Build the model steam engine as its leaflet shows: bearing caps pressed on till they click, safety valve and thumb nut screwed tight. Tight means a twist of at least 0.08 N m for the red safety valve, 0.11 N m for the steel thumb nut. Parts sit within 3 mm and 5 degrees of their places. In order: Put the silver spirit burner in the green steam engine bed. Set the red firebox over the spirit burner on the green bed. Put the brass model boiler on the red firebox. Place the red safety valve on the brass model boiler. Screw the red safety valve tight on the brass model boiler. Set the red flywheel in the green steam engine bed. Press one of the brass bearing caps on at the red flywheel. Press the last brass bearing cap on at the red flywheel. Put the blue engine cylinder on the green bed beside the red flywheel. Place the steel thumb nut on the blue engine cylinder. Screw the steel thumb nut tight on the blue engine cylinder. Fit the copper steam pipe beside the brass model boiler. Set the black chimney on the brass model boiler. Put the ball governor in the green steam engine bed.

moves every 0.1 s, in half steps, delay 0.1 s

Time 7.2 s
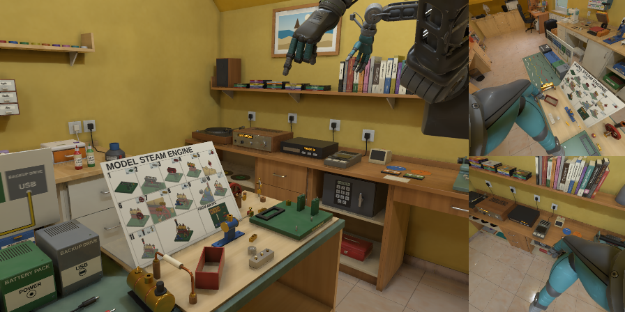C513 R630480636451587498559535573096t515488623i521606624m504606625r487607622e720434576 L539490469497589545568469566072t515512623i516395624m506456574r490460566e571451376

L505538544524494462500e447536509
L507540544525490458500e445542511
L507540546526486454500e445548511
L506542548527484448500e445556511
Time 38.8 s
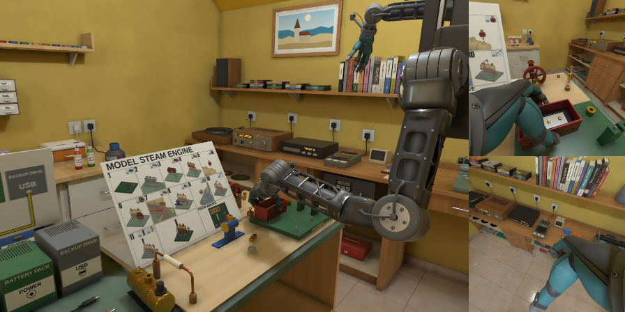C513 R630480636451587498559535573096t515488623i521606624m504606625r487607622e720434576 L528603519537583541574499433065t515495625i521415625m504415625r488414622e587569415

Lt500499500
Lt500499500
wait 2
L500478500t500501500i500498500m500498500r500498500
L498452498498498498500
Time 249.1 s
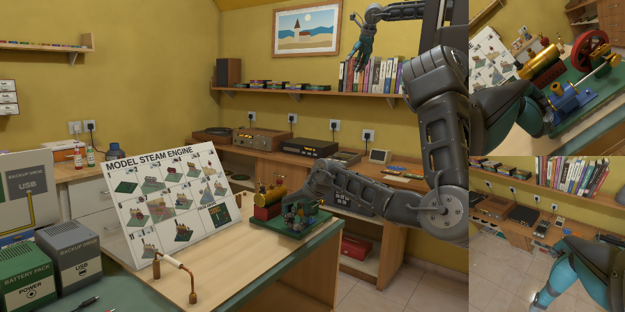C513 R630480636451587498559535573096t515488623i521606624m504606625r487607622e720434576 L545607487500600500569500428016t513472624i523440625m506442625r490457556e595555384

L500500502500512500500
L502500502502508500500
L502500502500508500500
L502500502500508498500
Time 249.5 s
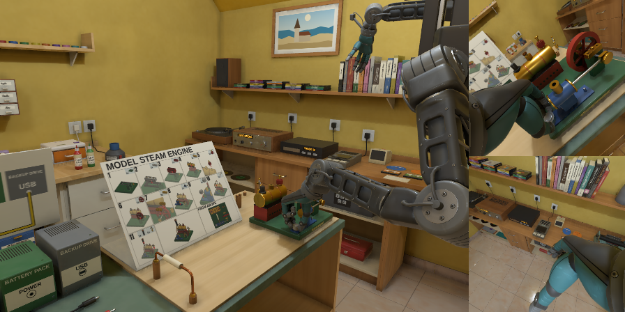C513 R630480636451587498559535573096t515488623i521606624m504606625r487607622e720434576 L545607487500600500564500423016t514472624i523440626m506442625r490457556e592553383

L502500502500508498500
L502500502500508500500
L502500502500508500500
L502500502500508500500
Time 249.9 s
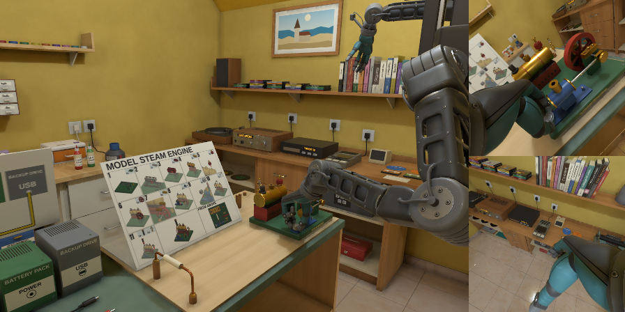C513 R630480636451587498559535573096t515488623i521606624m504606625r487607622e720434576 L545607487500600500560500420016t514472624i523440626m506442625r490457556e590551382

L502500502500508500500
L502500502500508500500
L502500502500508500500
hold
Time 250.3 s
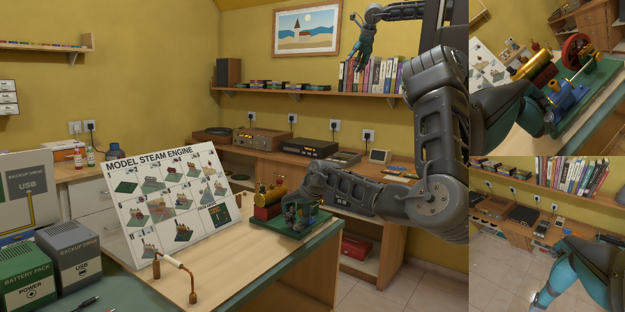C513 R630480636451587498559535573096t515488623i521606624m504606625r487607622e720434576 L546607487500600500556500417016t514472624i523440626m506442625r490457556e587550381

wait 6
Lt499484496i499509497m500505498
Lt499494499i500503499m500502499
Lt500501500i500499500m500499500
Lt500503500i500497500m500497500
Lt500504500i499495500m500495500
Lt500507500i500490500m500488500r500501504
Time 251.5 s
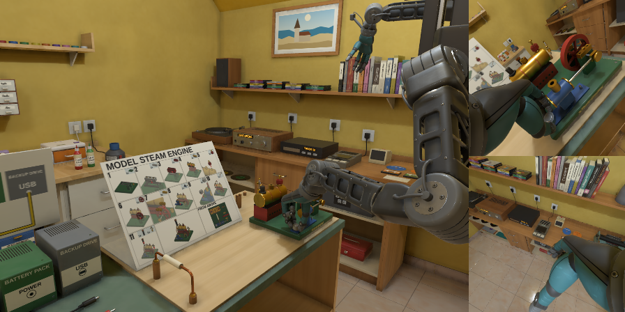C513 R630480636451587498559535573096t515488623i521606624m504606625r487607622e720434576 L546607487500600500555500417021t515475625i523438626m506440625r490457556e587549381

Lt500504500i500492500m500487500r500502506
Lt500500499m500493500r500502508
Lt500497500
Lr500500504
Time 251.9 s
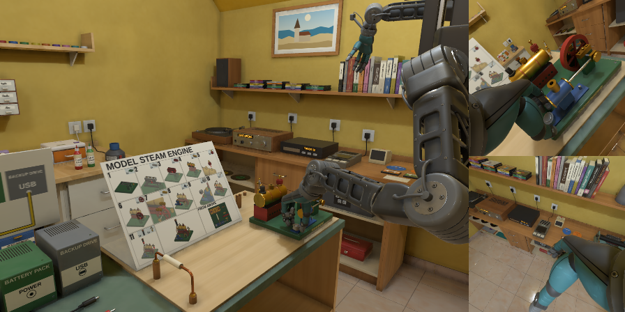C513 R630480636451587498559535573096t515488623i521606624m504606625r487607622e720434576 L546607487500600500555500416035t515479624i523429626m506428625r490460563e587549381

Lm500501500r500500502
hold
hold
L500500500500492500500
L500500500500482500500
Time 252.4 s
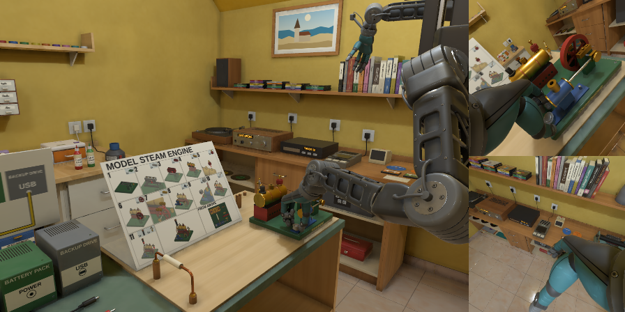C513 R630480636451587498559535573096t515488623i521606624m504606625r487607622e720434576 L546607487500600500555500417032t515477625i523429626m506429625r490460565e588550381

L502500500502474498500
L500500500502468500500
L500500498500464500500
L502500500498464500500
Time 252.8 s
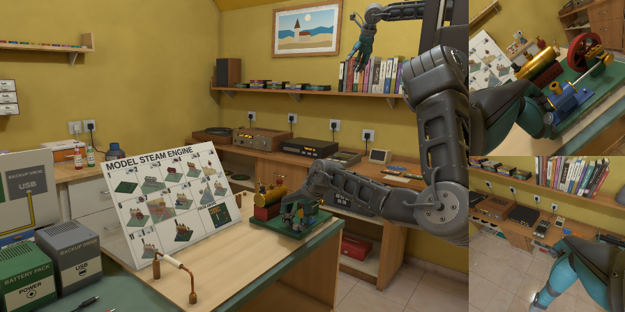C513 R630480636451587498559535573096t515488623i521606624m504606625r487607622e720434576 L545607487500600501571501430032t515477625i523429626m506429625r490460565e598556386

L500500500500464500500
L500500500500464500500
L502500500500464500500
L502498502500466500500
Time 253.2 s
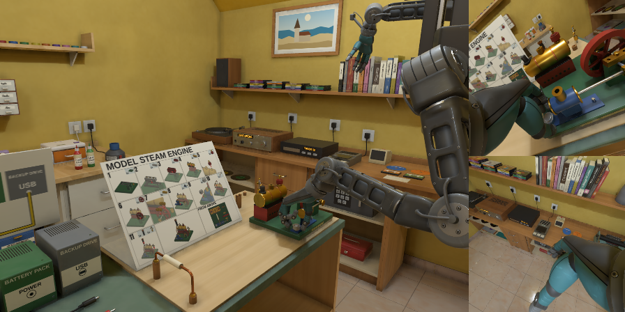C513 R630480636451587498559535573096t515488623i521606624m504606625r487607622e720434576 L546607487501600501587500451032t515477625i523429626m506429625r490460565e609562394

L500500500500474500500
L500500500500480500500
hold
L500500502500496500500
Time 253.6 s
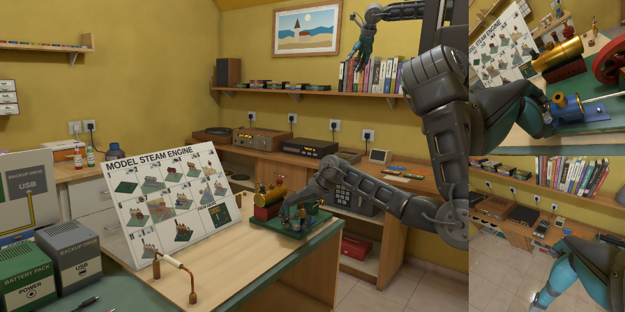C513 R630480636451587498559535573096t515488623i521606624m504606625r487607622e720434576 L546607487501600502595500468032t515477625i523429626m506429625r490460565e614565399

hold
hold
hold
L498500498498500502500t500494500i500505500m500505500
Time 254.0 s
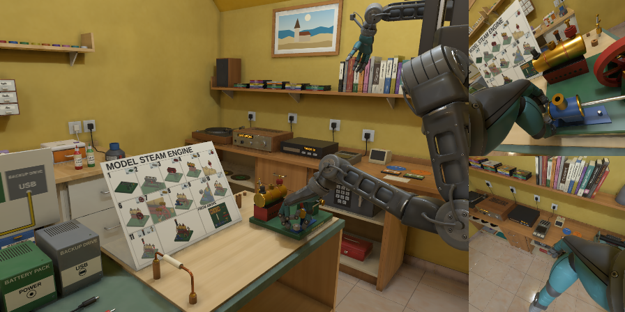C513 R630480636451587498559535573096t515488623i521606624m504606625r487607622e720434576 L546607487501600502595500469032t515477625i523429626m506429625r490460565e614565399

L497500495498498502500
L498500498498498502500i500506500m500505500
L498500498t500500499i500506500m500505500
L498500500i500506500m500505500
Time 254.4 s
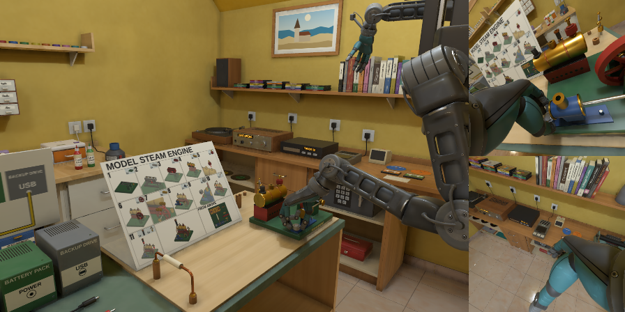C513 R630480636451587498559535573096t515488623i521606624m504606625r487607622e720434576 L545607486500600500595500470022t515473625i523436626m506435625r490460565e614565400

Li500506500m500505500
Lm500505500
Lt500500501i500500499m500505500
Lm500503500
Lt501492498i499506498m500502498
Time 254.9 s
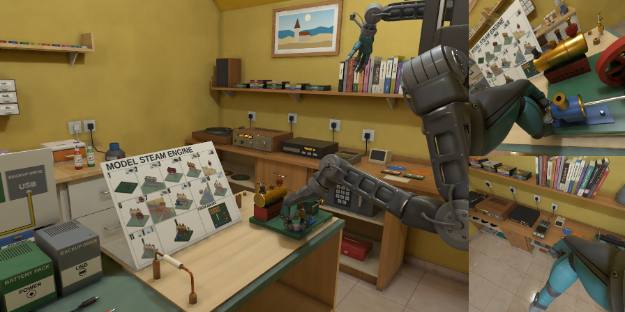C513 R630480636451587498559535573096t515488623i521606624m504606625r487607622e720434576 L545607486500600500595500469020t515475625i524439626m506441626r490460565e614565400

Lt501486496i499509498m500504497r500500497
hold
Lt501487497i499509498m500506498r500500497
L502500500r500500497
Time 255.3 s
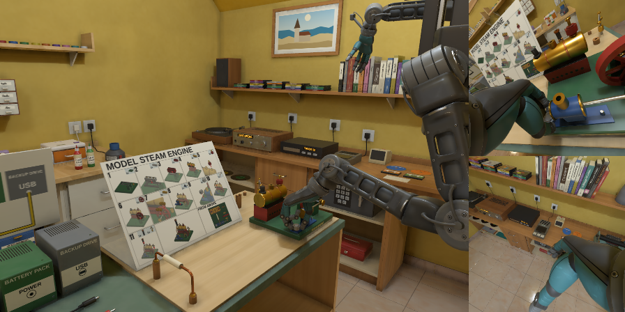C513 R630480636451587498559535573096t515488623i521606624m504606625r487607622e720434576 L545607486500600500595500469017t515473624i524441626m506441625r490460563e614565400

hold
Lr500500497
hold
Li498508497r500499497
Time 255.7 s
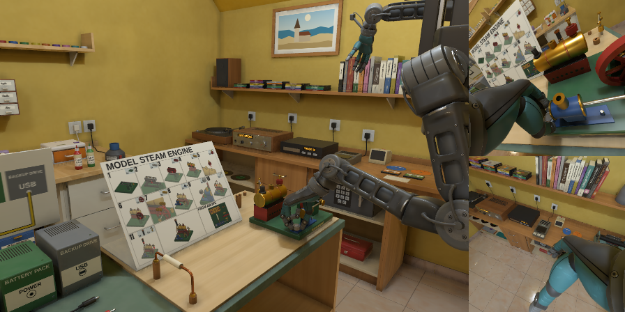C513 R630480636451587498559535573096t515488623i521606624m504606625r487607622e720434576 L545607486499600500595500470017t515473624i524441626m506441625r490460559e614565400

L502502500500506498500t501484495i498510496m499507496
L502502500500514498500t501482495i498511496m499508496r500499498
L500500500500518498500t502481494r500499498e473488472
L500500500500520500500
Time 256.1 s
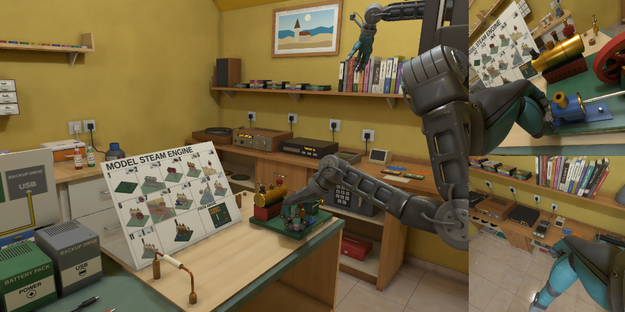C513 R630480636451587498559535573096t515488623i521606624m504606625r487607622e720434576 L545607486500600500593500462016t516472624i525441626m506442625r490458557e611564397

L500500500500522500500i497511496r500499499
L502500500500522500500t500482494
L500500500500520500500
L500502502502520500500
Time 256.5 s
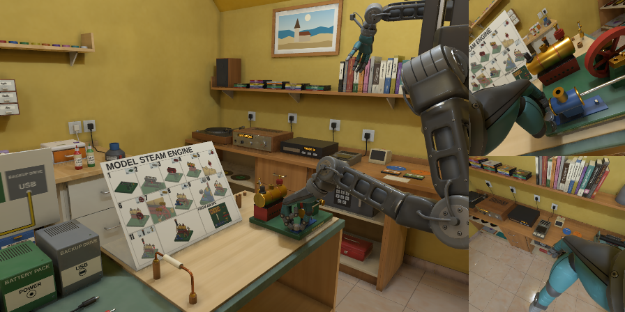C513 R630480636451587498559535573096t515488623i521606624m504606625r487607622e720434576 L545607486500600500586500448016t518472624i524440626m505442624r490457556e606561391

L500502502500518500500t497482494i498513495m500506497
L502500500500512498500
L502500500500508498500
L502502500500508500500t495482494m501505498
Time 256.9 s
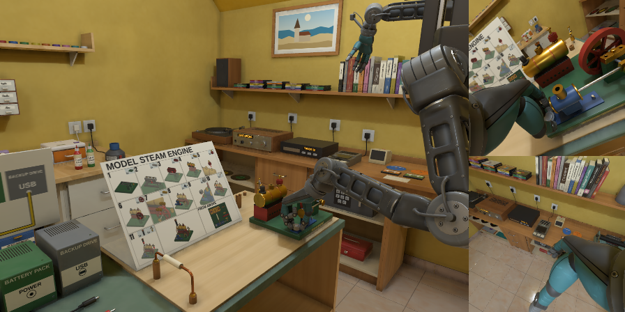C513 R630480636451587498559535573096t515488623i521606624m504606625r487607622e720434576 L545607487501600501581500441015t519472624i524440626m505443624r490457556e602559389

L502502502500508500500
L502500500500508500500
L502500500500500500500t494482495m500505498
hold
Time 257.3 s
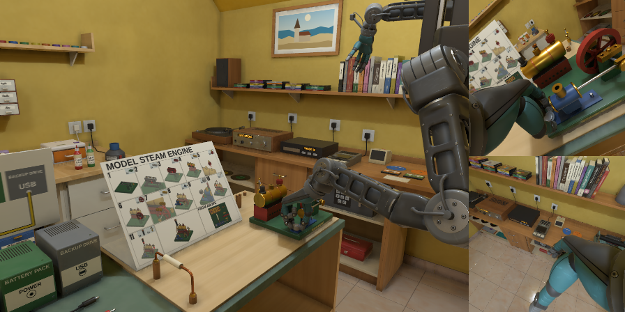C513 R630480636451587498559535573096t515488623i521606624m504606625r487607622e720434576 L545607487500600500579500438016t519473624i524441626m506443625r490457556e601558388

hold
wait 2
Lt494481494m500505498
hold
hold
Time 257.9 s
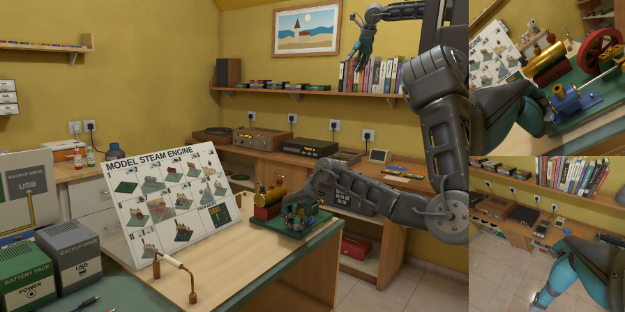C513 R630480636451587498559535573096t515488623i521606624m504606625r487607622e720434576 L545607487500600500579500439016t518473624i524441626m506442625r490457556e602558388

hold
Lt493482494
Lt494484495i498510496m500504498
Lt497493498i499504498m500502499
